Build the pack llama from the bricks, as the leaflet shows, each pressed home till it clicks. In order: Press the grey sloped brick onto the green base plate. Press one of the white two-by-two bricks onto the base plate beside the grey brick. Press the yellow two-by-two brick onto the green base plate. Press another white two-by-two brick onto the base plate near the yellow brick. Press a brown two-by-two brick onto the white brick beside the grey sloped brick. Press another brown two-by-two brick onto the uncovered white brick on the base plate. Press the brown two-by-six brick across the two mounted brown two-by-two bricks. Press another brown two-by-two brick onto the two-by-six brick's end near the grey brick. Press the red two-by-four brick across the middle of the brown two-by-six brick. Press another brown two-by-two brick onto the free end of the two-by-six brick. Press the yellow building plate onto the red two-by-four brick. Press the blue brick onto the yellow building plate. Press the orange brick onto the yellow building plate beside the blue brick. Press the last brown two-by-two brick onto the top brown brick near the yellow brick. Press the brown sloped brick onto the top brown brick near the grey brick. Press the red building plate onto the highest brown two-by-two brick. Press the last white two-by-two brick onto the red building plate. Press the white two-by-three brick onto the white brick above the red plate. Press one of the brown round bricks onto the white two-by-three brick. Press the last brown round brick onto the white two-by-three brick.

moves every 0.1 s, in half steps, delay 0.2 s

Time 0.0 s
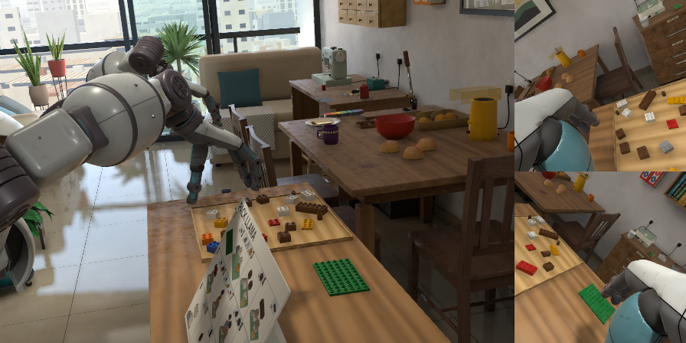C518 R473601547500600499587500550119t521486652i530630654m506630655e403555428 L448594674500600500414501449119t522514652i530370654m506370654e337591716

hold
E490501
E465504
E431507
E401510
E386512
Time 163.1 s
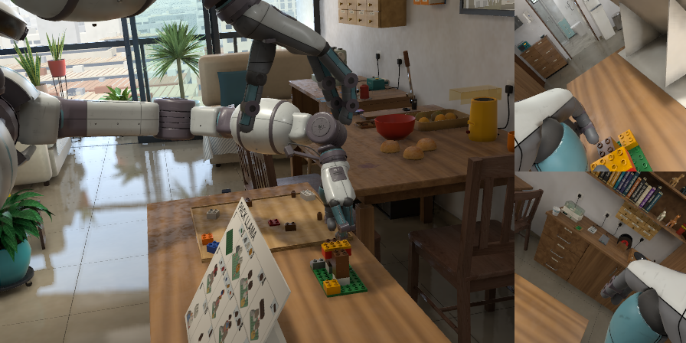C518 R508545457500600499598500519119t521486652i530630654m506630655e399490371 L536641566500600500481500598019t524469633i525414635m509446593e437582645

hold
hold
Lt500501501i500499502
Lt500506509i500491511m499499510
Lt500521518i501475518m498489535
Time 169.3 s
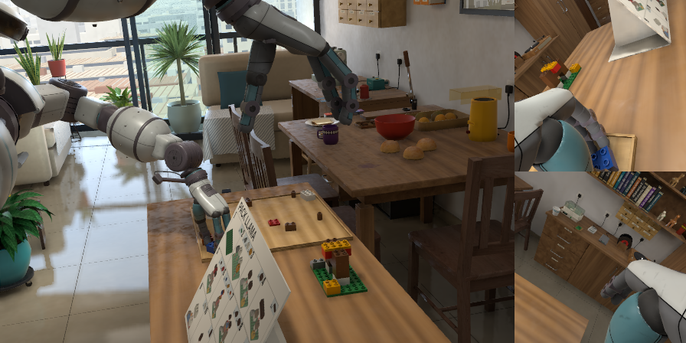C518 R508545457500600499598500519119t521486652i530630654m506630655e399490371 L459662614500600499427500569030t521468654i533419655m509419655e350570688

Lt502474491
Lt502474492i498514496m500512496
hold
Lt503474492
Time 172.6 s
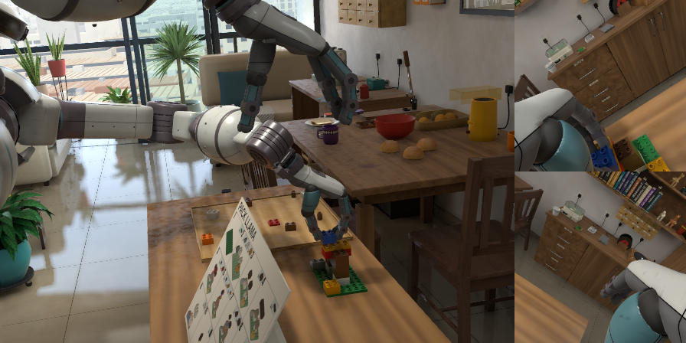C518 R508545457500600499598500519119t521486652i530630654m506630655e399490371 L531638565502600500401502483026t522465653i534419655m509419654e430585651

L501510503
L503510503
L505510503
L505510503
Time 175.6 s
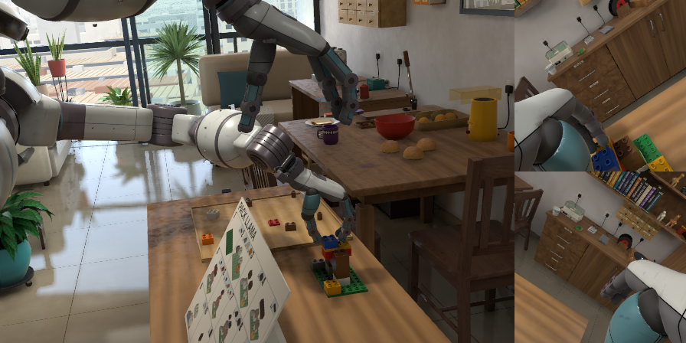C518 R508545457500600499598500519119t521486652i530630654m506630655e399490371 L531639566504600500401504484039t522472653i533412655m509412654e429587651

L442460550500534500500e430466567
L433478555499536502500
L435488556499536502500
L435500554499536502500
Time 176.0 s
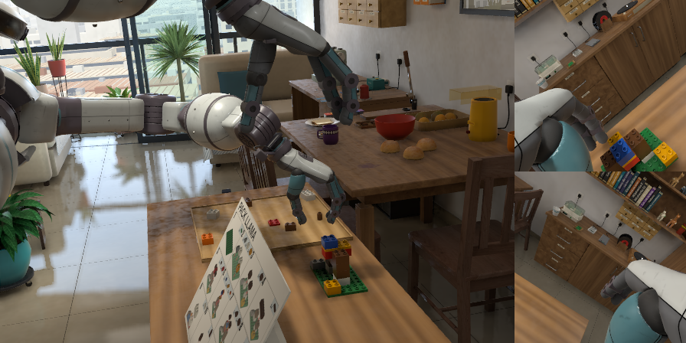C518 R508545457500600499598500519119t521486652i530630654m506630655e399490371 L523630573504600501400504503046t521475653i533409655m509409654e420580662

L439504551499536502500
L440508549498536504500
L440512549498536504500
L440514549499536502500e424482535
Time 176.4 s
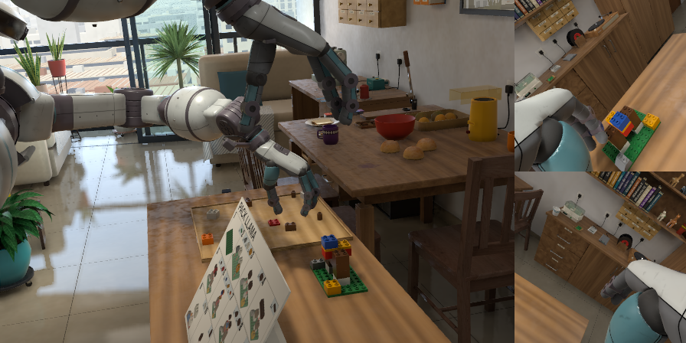C518 R508545457500600499598500519119t521486652i530630654m506630655e399490371 L511628582503600500403503526046t521475653i533409655m509409654e402576674

L442514548499536502500e428482531
L442516548499536502500e433486526
L443520546499536502500e437490522
L443520546499536502500
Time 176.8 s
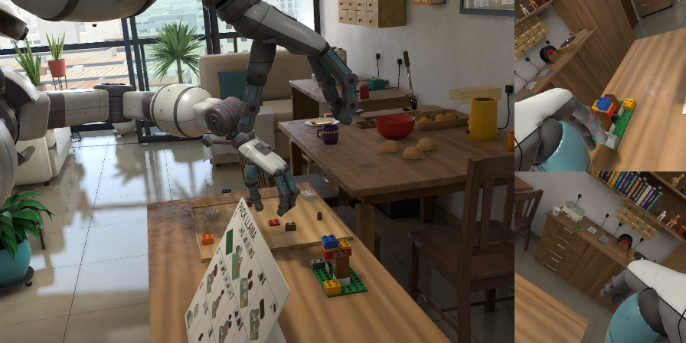C518 R508545457500600499598500519119t521486652i530630654m506630655e399490371 L499630592503600500413502550046t521475653i533409655m509409654e387573681

L445520547499536502500
R500502500 L442524548499536502500
L442526548499534502500
L442526548501534503500
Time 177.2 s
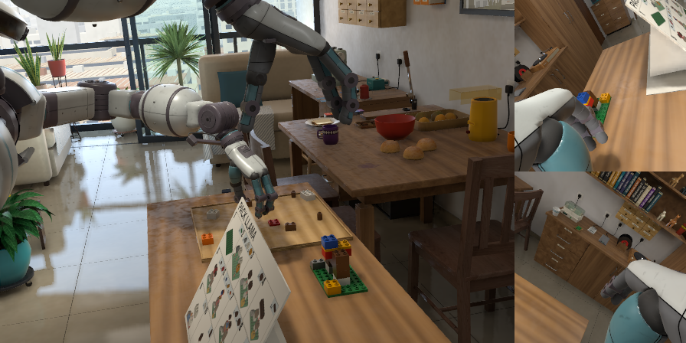C518 R508545457500600499598500519119t521486652i530630654m506630655e399490371 L485634603502600499431502573046t521475653i533409655m509409654e374571685

L442528548501536503500
L440532549501536503500
L437536550501536503500
L436538552501536503500
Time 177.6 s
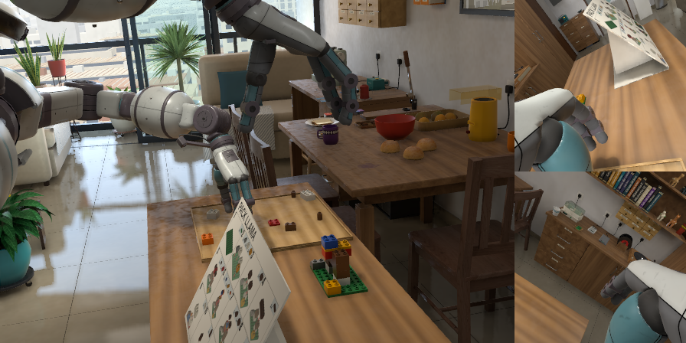C518 R508545457500600499598500519119t521486652i530630654m506630655e399490371 L473640613502600500451501587046t521475653i533409655m509409654e363571687

L438542553501534503500
L446542546501528503500
L455540536501522503500
L471534524
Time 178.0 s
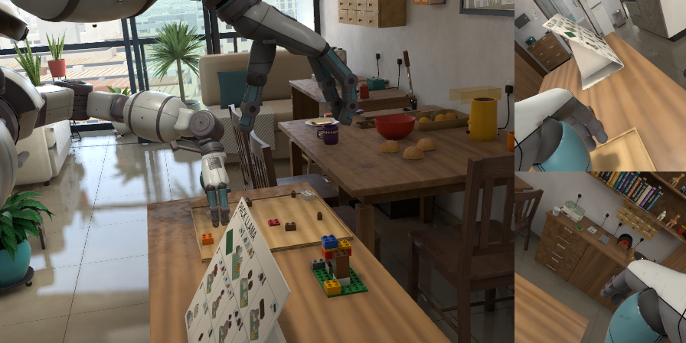C518 R508545457500600499598500519119t521486652i530630654m506630655e399490371 L460647623501600500475500597046t521475653i533409655m509409654e355570688

L485524513
L496514505
L497506501500502500500
L500500500
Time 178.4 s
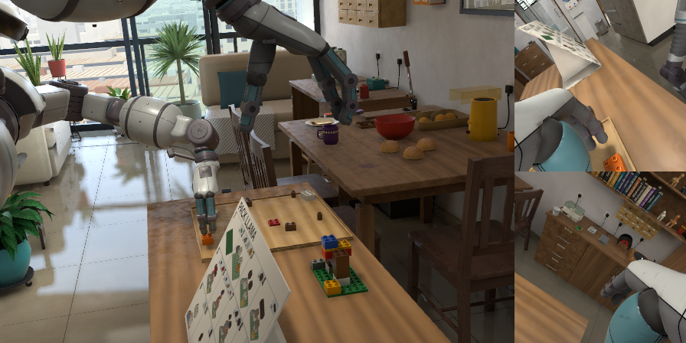C518 R508545457500600499598500519119t521486652i530630654m506630655e399490371 L453654629500600500484500599046t521475653i533409655m509409654e352570688

L500500500500500500500
hold
L500508500
L500516500e504498500
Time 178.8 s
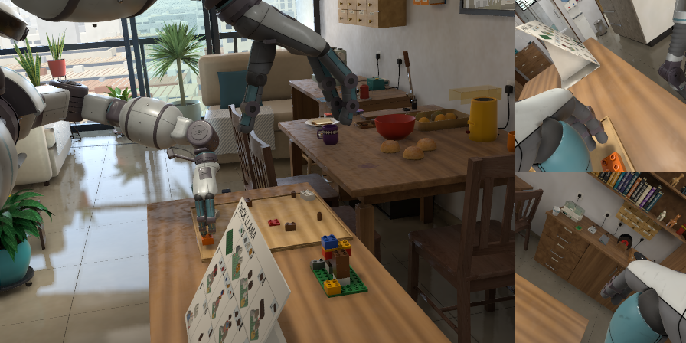C518 R508545457500600499598500519119t521486652i530630654m506630655e399490371 L453655629500600500485500599046t521475653i533409655m509409654e352570688

L500530500e512502499
L501538498
L499534497
L500520500
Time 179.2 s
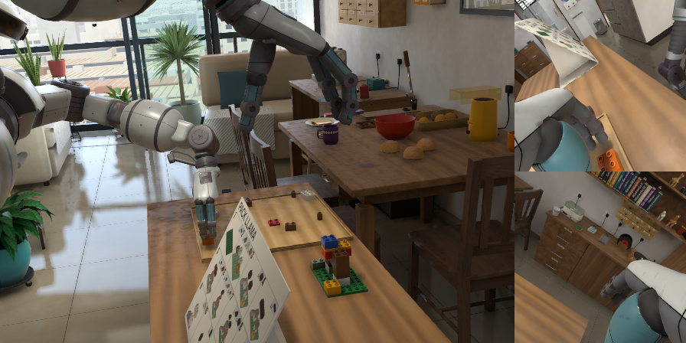C518 R508545457500600499598500519119t521486652i530630654m506630655e399490371 L453659629500600500485500599046t521475653i533409655m509409654e353570688

L499510502
hold
hold
hold
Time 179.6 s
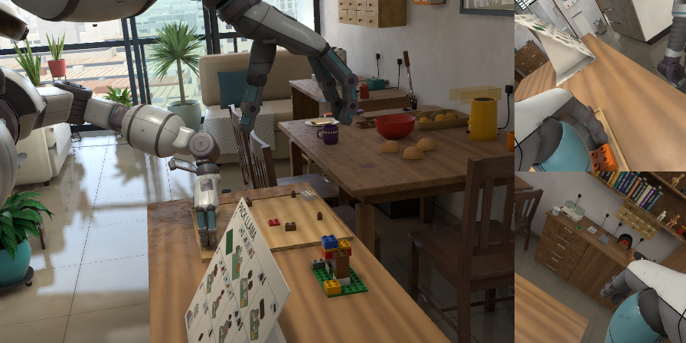C518 R508545457500600499598500519119t521486652i530630654m506630655e399490371 L453663629500600500485500599046t521475653i533409655m509409654e354572688

Lt500497500i500504500m500504500
L498500499t500495500i500506500m500505500
Lm500505500
Lt500496500i500506500m500505500
Lt500497500i500506500m500505500
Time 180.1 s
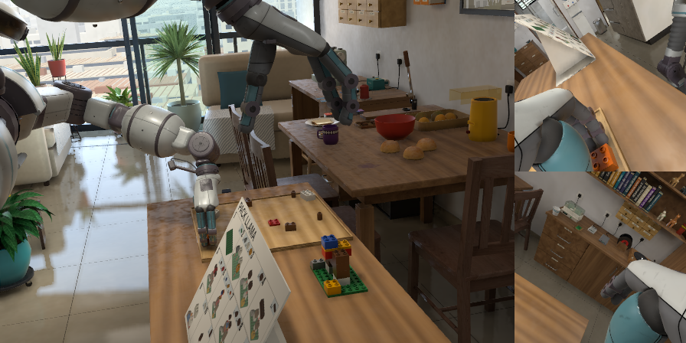C518 R508545457500600499598500519119t521486652i530630654m506630655e399490371 L453663629500600500485500599040t521473653i533412655m509412654e354572688

Lt500496500i500506500m500505500
Lt500496500i500506500m500505500
Lt500501500i500501500m500502500
Lt501491498i499505498m499504498
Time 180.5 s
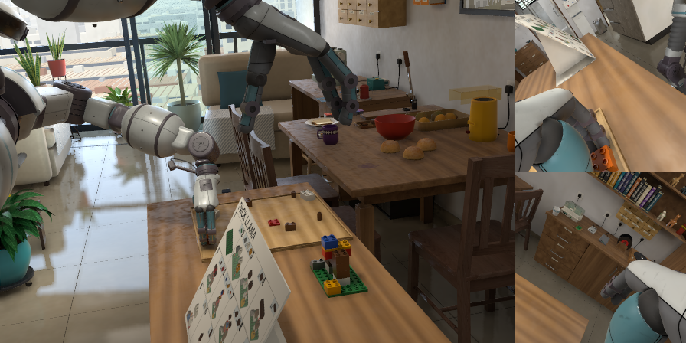C518 R508545457500600499598500519119t521486652i530630654m506630655e399490371 L453663629500600500485500599030t521469653i533419655m509418655e353572688

Lt502480495i499509497m499508497
Lt503472492i498513496m499511495
hold
Lt502473492i498514495m499512495
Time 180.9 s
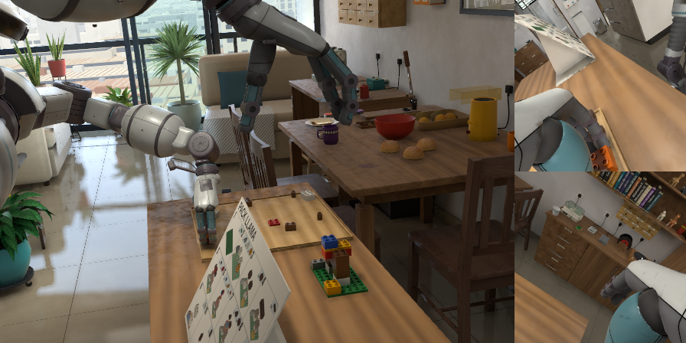C518 R508545457500600499598500519119t521486652i530630654m506630655e399490371 L453663629500600500485500599027t522467653i533421655m509420654e353572688

hold
hold
L500488500
L503472497
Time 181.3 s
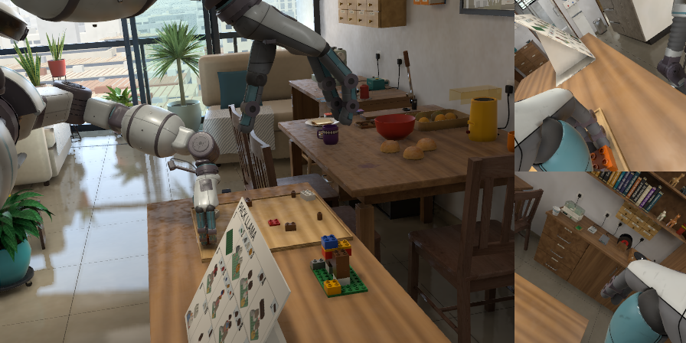C518 R508545457500600499598500519119t521486652i530630654m506630655e399490371 L453663629500600500485500599026t521467653i533421654m509420654e353572688

L519452487
L539440472
L562438456
L575446447
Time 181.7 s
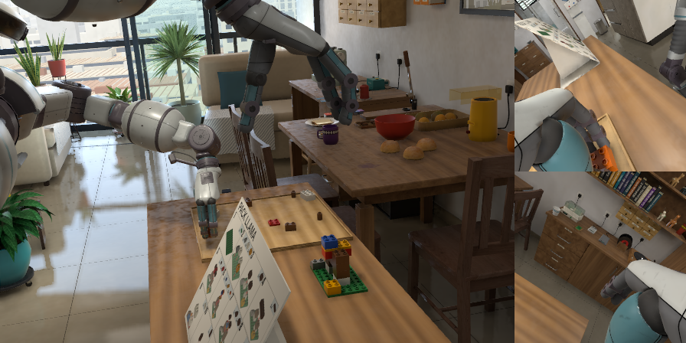C518 R508545458500600499598500519119t521486652i530630654m506630655e399490371 L455656627500600500485500599026t521467653i533421654m509420654e354571688

L585454440499500502500e591512485
L588460439
L589464436
L587470435500498500500
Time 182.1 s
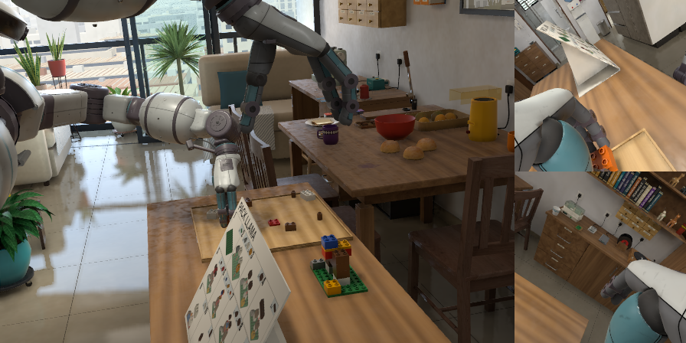C518 R508545457500600499598500519119t521486652i530630654m506630655e399490371 L471645616499600500485500599026t521467653i533421654m509420654e368574686

L589470436
L591472436e599504462
L591476436e600502456
L592478435e598502450
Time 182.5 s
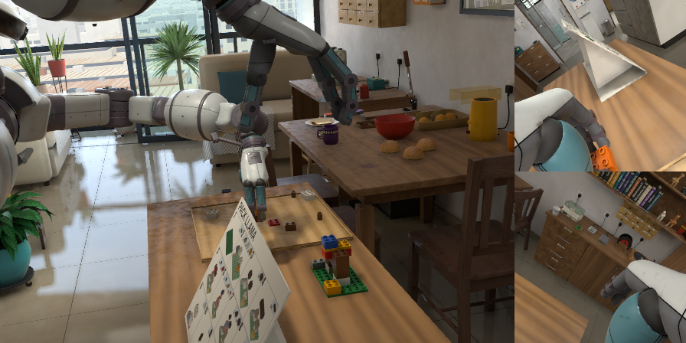C518 R508545457500600499598500519119t521486652i530630654m506630655e399489371 L490638603499600500484500599026t521467653i533421654m509420654e389577680

L592480435500498500500e593502446
L590486434e593502442
L590488434e588500437
L592490435e587500432
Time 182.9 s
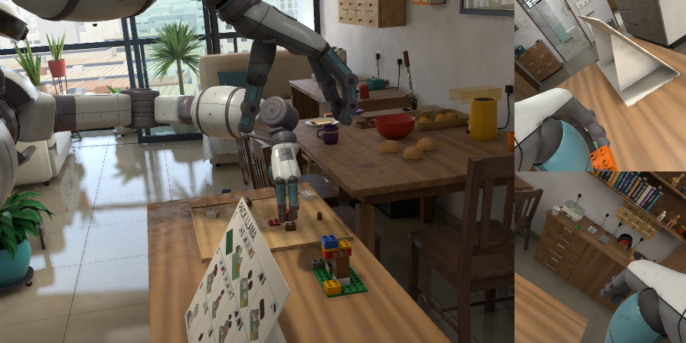C518 R508545457500600499598500519119t521486652i530630654m506630655e399490371 L507634591498600499484500599026t521467653i533421654m509420654e409577669

L592494435e585500427
L589500436e579502424
L578506446e565504431
L562510456501498498500e549504441
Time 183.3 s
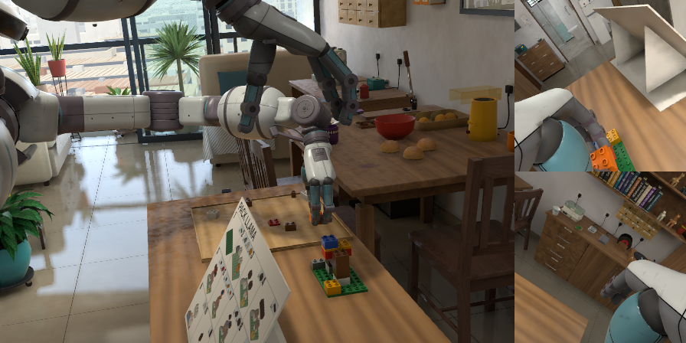C518 R508545457500600499598500519119t521486652i530630654m506630655e399490371 L528632575497600499483500599026t521467653i533421654m509420654e428577655

L539516474e528506462
L519516487e514506480
L505514498
hold
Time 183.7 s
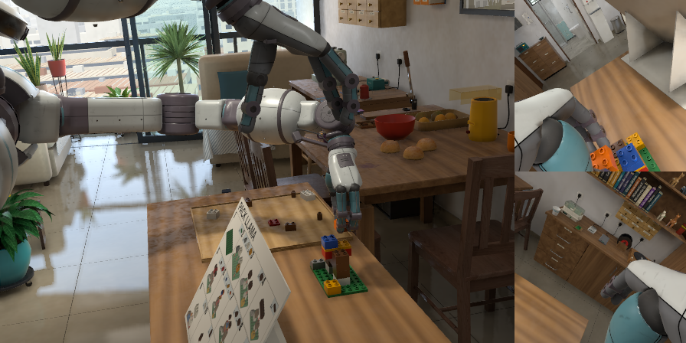C518 R508545457500600499598500519119t521486652i530630654m506630655e399489371 L540634567498600500483500598026t521467653i533421654m509420654e440578642

hold
hold
hold
L498502499501500498500
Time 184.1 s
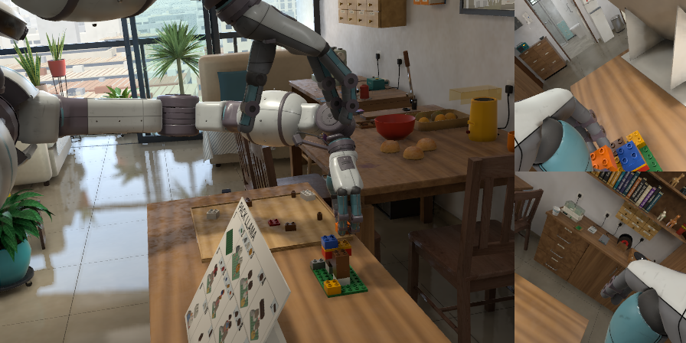C518 R508545457500600499598500519119t521486652i530630654m506630655e399490371 L540635567498600500483500598026t521467653i533421654m509420654e440579641

L496506500503498497500
L496510500
L497510501
L500512500
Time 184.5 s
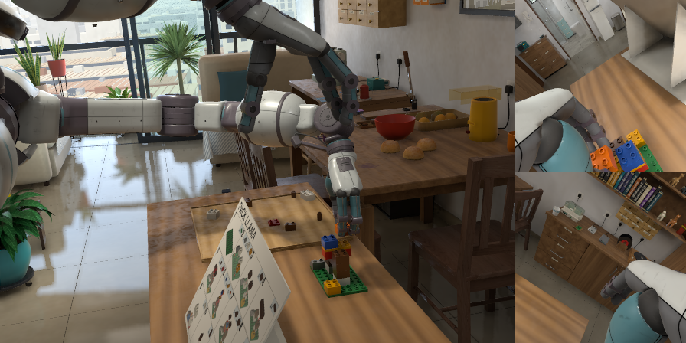C518 R508545457500600499598500519119t521486652i530630654m506630655e399490371 L540636567500600501482499598026t521467653i533421654m509420654e440579642

L500512500
L501512498
L500512500
L500512500
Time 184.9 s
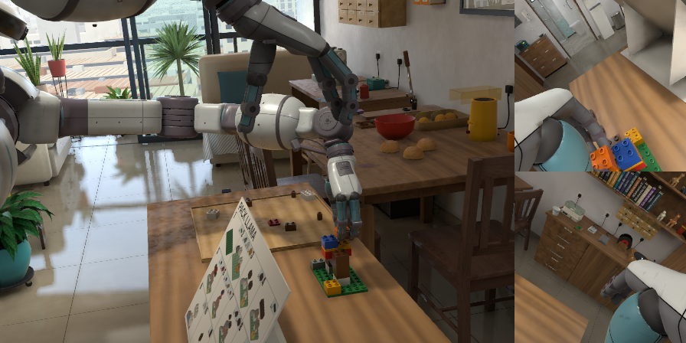C518 R508545457500600499598500519119t521486652i530630654m506630655e399490371 L540639567499600501482499598026t521467653i533421654m509420654e440580642

L499510497
L498508495
L498510495
L499512497
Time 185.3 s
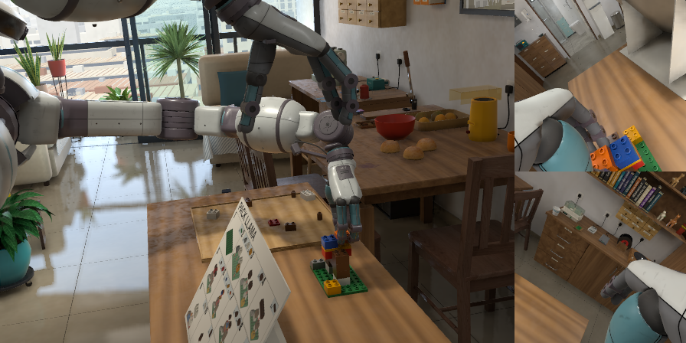C518 R508545457500600499598500519119t521486652i530630654m506630655e399490371 L540641567500600501482499598026t521467653i533421654m509420654e440581641

L498512499
L497514501
L496518500
L496522500
